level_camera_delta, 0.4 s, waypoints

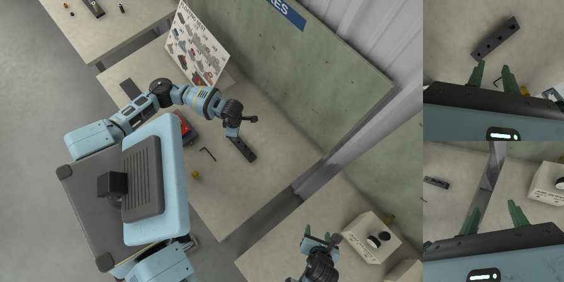R 327 1114 82, 24 76 60, 93 0 -37, 58. L 55 1231 508, 9 100 -4, -23 -2 -97, 36. Base. Camera 1390, -4 93 36, 100 4 0

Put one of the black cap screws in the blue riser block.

R500500500500500500500 L547557478503487511497 B500500500
